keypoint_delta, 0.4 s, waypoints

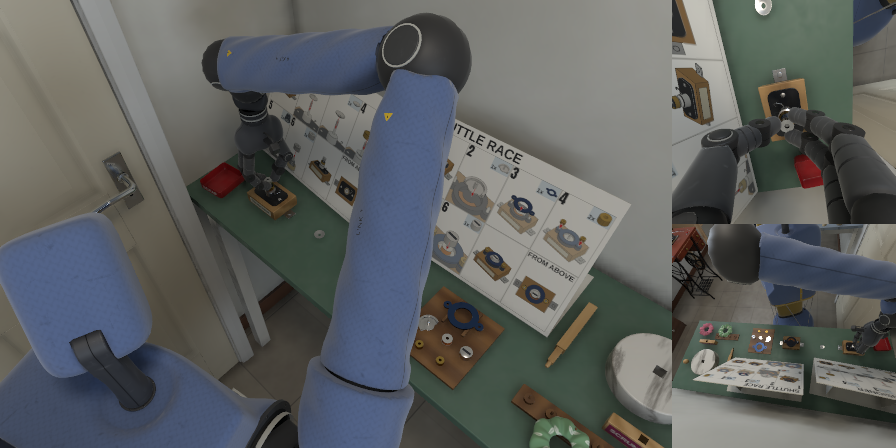R -215 844 883, 1 100 1, -86 1 -51, 6, tips 0 -15 176, 15 14 178, -15 12 177. Base. Camera 930, -5 76 65, 100 6 0

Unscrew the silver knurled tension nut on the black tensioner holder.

R497500502482500506518500493t500506498i500495499m500496498 B500500500
